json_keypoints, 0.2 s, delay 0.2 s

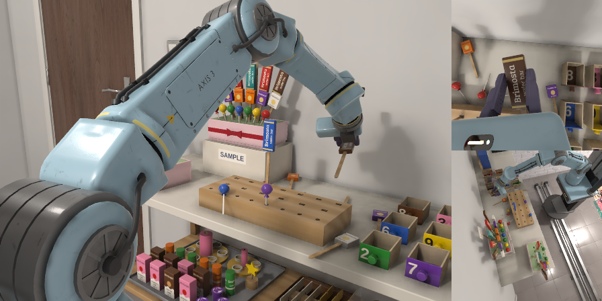R 854 25 177, 74 6 -67, 23 -96 16, 31. Base. Camera -94 -319 391, 76 61 -25, 63 -78 1
{"arm": {"points": [765.2, 17.9, 257.5, 847.9, 49.3, 172.5, 859.4, 0.4, 180.8]}, "base": [0.0, 0.0, 0.000]}

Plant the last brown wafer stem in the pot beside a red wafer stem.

{"arm": {"points": [696.9, 103.7, 315.6, 801.6, 116.9, 254.1, 802.7, 72.4, 263.2]}}
